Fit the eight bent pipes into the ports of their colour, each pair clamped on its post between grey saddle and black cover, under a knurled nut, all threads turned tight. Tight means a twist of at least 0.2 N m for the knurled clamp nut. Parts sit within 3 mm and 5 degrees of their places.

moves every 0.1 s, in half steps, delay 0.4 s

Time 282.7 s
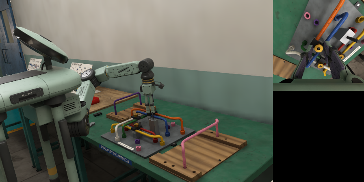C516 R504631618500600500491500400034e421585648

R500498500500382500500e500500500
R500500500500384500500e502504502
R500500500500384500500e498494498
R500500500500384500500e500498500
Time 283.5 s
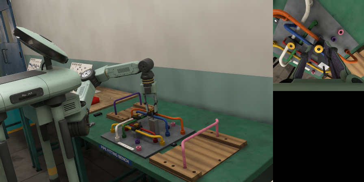C516 R504631618500600500599500489034e421585649

R500500500500474500500
R500500500500538500500e507522510
R500500500500586500500
R500500500500608500500
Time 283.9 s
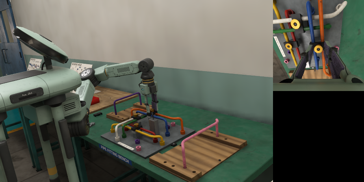C516 R504631618500600500579500562033e420584648

R500500500500614500500
R500500500500614500500
R500500500500614500500e509524507
R498500500500614500500e506514504
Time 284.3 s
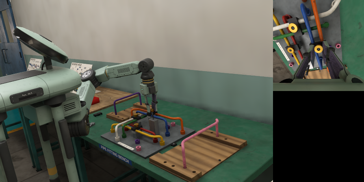C516 R504631618500600500594500533024e421586649

R498500500500614500500e498500500
R498500500500614502500e502502500
R498500500500614502500e498494498
R498500500500616502500e502502500
